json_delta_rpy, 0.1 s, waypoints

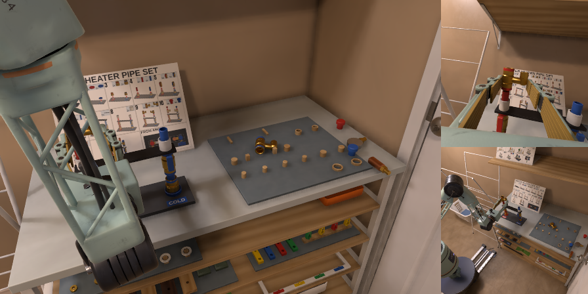R 819 276 250, 63 78 6, 78 -63 -1, 71. Base. Camera 386 -260 623, 75 35 -55, 40 -92 -4

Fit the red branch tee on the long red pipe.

{"arm": {"position": {"x": -0.4, "y": 0.7, "z": -4.8}, "rotation": {"roll": -0.1, "pitch": 0.2, "yaw": -0.7}, "grip": 0.35}, "base": {"forward": 0.3, "left": 0.5, "turn_left": 0.0}}
